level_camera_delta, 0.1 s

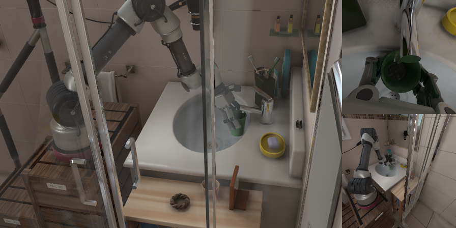R 208 887 1289, 48 85 -22, -42 -1 -91, 69. Camera 878, -4 54 84, 100 7 0

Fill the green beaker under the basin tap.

R500500500500500500486
